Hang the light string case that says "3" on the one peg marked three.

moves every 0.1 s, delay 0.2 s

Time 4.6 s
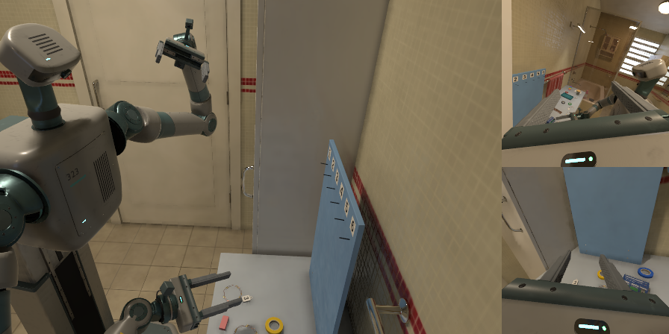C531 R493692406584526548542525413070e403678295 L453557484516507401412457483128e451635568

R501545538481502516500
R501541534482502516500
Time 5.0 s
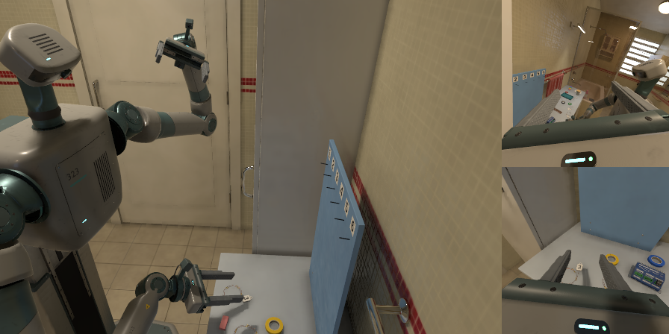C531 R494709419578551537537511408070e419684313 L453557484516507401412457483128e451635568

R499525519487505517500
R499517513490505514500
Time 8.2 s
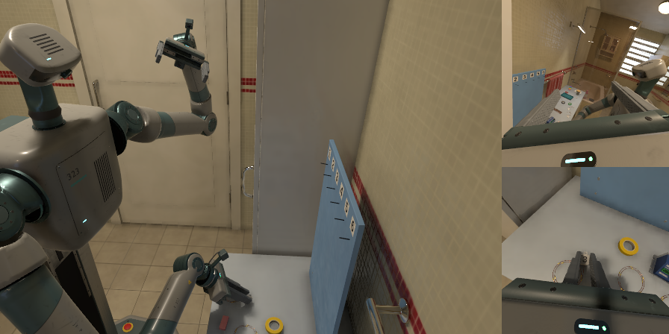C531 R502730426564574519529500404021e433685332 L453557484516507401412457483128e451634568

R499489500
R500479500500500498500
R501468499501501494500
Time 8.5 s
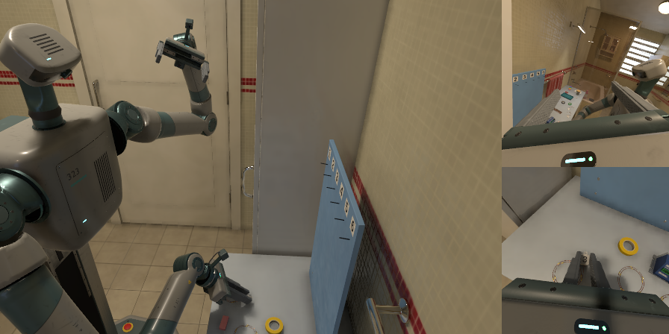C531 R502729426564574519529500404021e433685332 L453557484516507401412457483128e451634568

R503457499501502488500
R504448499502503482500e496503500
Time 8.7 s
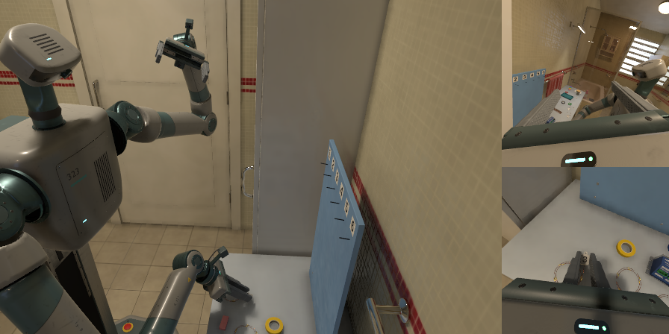C531 R503724426566573519529499404021e434684332 L453557484516507401412457483128e451634568

R506442499502504479500e495504502
R506439498503504477500
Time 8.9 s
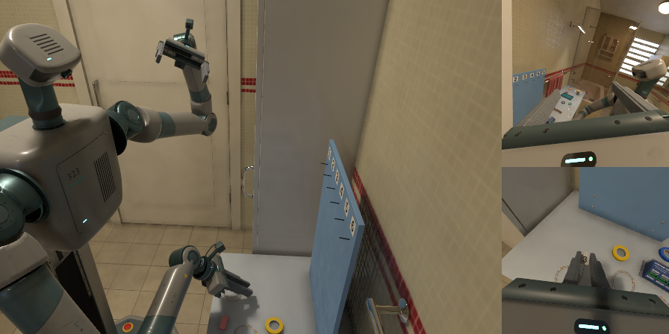C531 R504716426572567519527498404021e434684331 L453557484516507401412457483128e451634568

R507437498503504476500
R508437498503504476500
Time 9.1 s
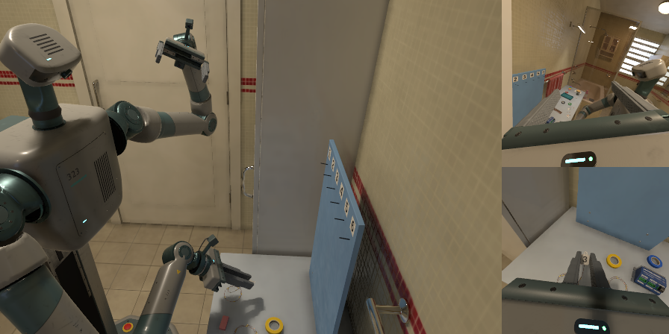C531 R505706426580556518525496403021e433685332 L453557484516507401412457483128e451634568

R509436498503504476500
R509436497502504476500
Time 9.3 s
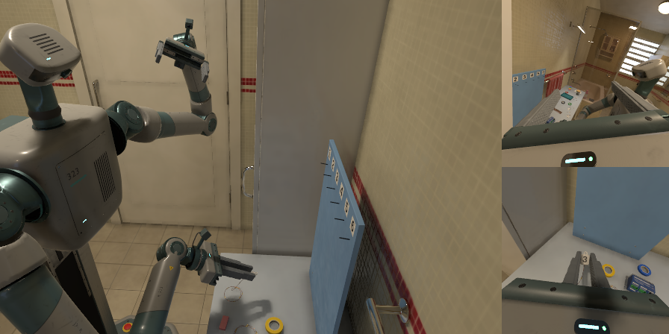C531 R506698425586547518523495403021e433685332 L453557484516507401412457483128e451634568

R509436496502504476500
R510437496502504476500
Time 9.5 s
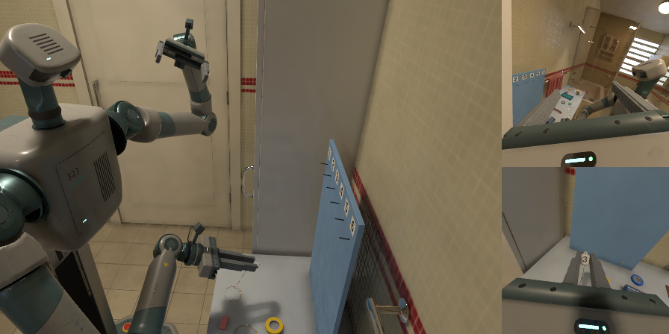C531 R508684425593532516519494402021e434685333 L453557484516507401412457483128e451634568

R511437496503504476500
R512437495503504476500
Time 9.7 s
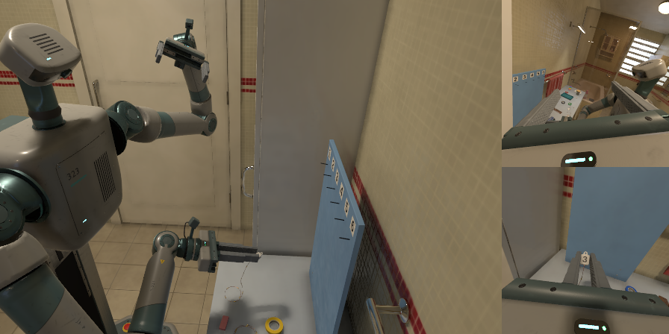C531 R510674425597518514516493402021e435684334 L453557484516507401412457483128e451634568

R514437495503504476500e517490505
R515438495503504477500e519488504
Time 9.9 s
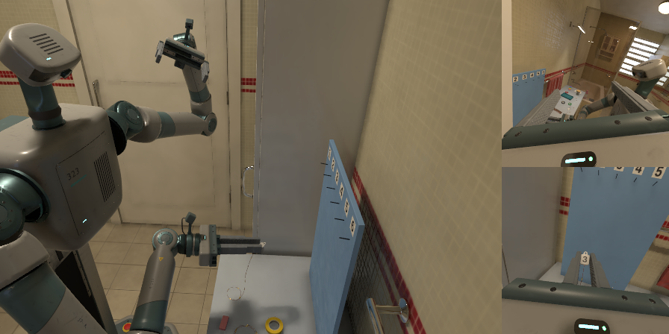C531 R512663424599504512512493401021e437683334 L453557484516507401412457483128e451634568

R516439495503504477500e521486504
R518441494503504477500e521485504
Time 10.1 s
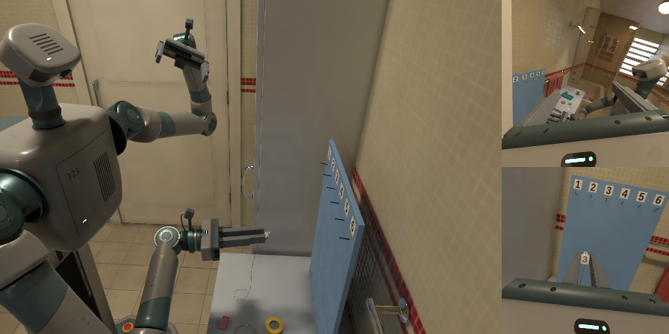C531 R515652423599490510509493401021e440681335 L453557484516507401412457483128e451634568

R520442493503504476500e522483503
R523444493502504477500e523481504
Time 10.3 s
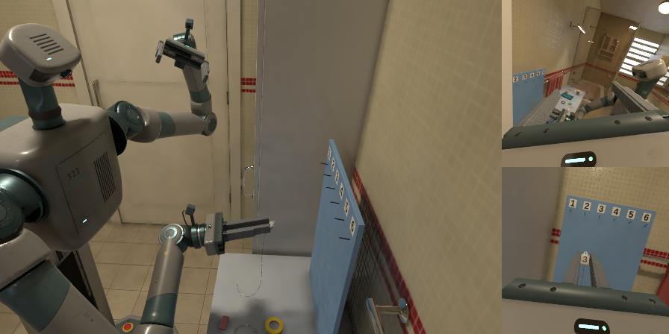C531 R517645423598480508506494400021e442680336 L453557484516507401412457483128e451634568

R527446493502504477500e525479505
R531450493502504477500e526477506
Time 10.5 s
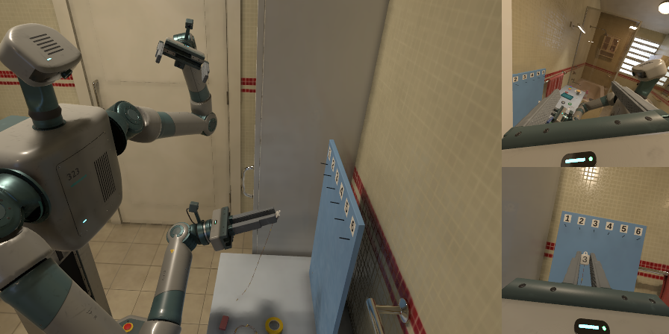C531 R521635422594467505503495400021e445677336 L453557484516507401412457483128e451634568

R533458493502503478500e525477508
R534466493502503480500e523478510
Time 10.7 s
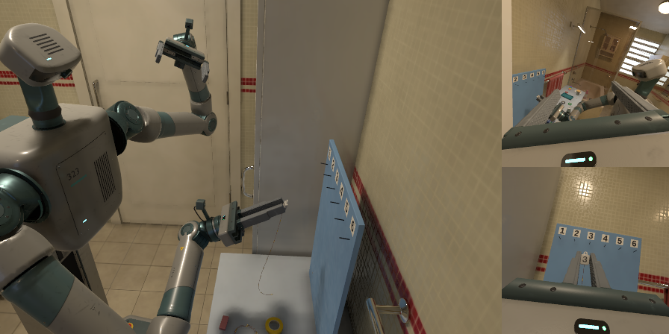C531 R527624420587451501499496400021e452672338 L453557484516507401412457483128e450634568

R530477494502502484500e519482511
R525486495e515486509
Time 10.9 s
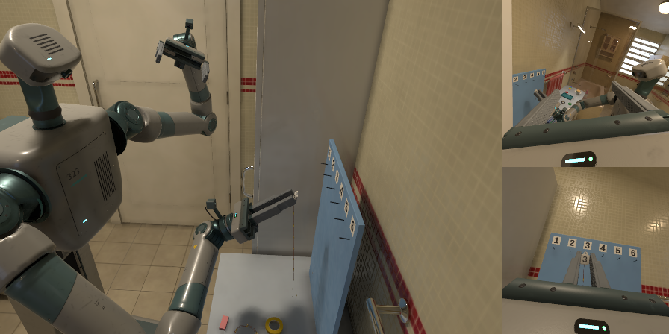C531 R534617420580440499497498400021e456668339 L453557484516507401412457483128e450634568

R517493497501501496500
hold
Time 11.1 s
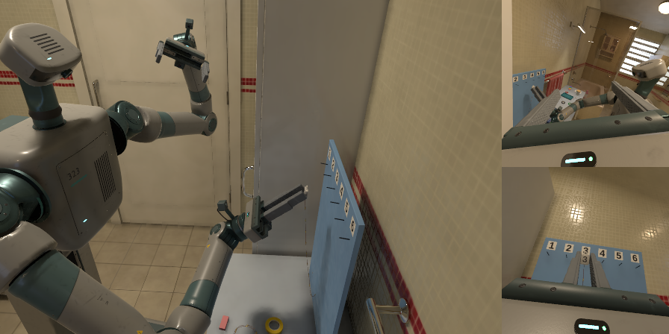C531 R538615419576435497496499400021e458666340 L453557484516507401412457483128e451634568

R502499499
R499499499500500500500
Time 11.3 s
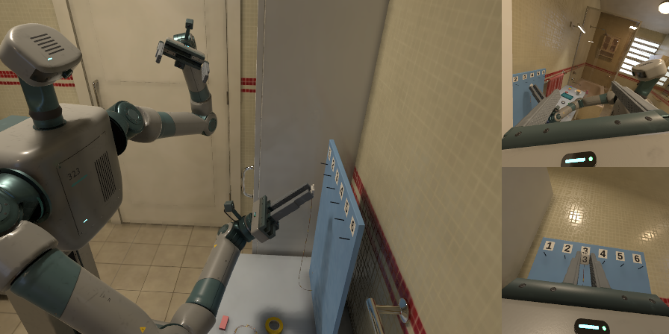C531 R541614419575433497495500400021e460664342 L453557484516507401412457483128e450634568

hold
hold
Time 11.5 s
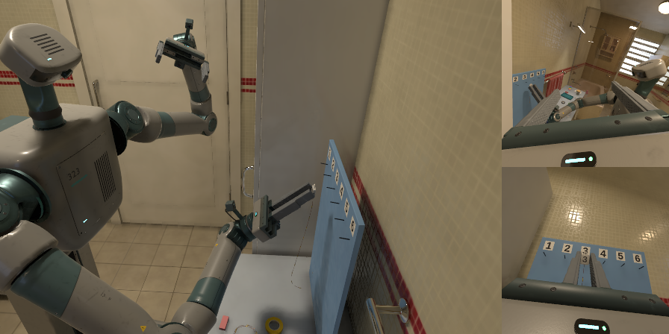C531 R541614419575434497495500400021e460664342 L453557484516507401412457483128e450634568

hold
R499499499
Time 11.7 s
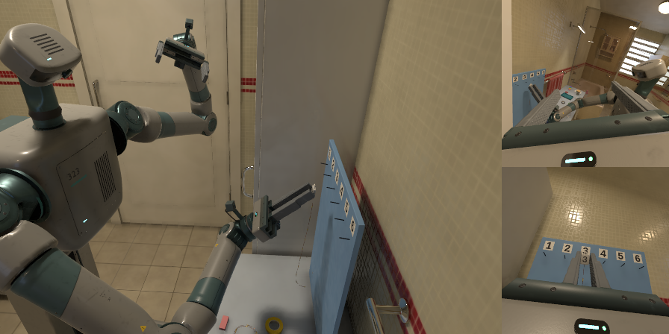C531 R541614419575434497495500400021e460664342 L453557484516507401412457483128e450634568

hold
hold
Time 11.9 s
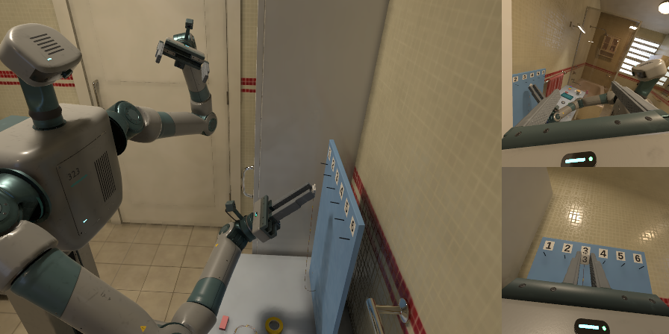C531 R541614419575434497495500400021e460664342 L453557484516507401412457483128e450634568

hold
hold
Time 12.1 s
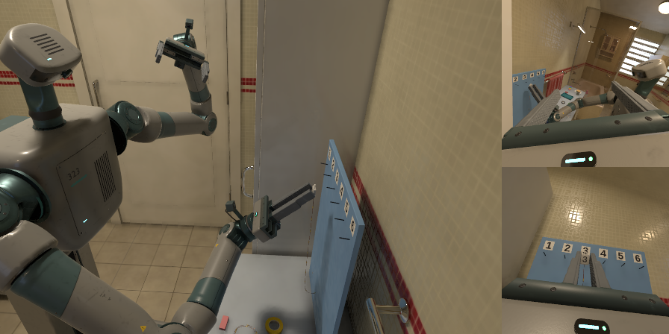C531 R541614419575434497495500400021e460664342 L453557484516507401412457483128e450634568

hold
hold
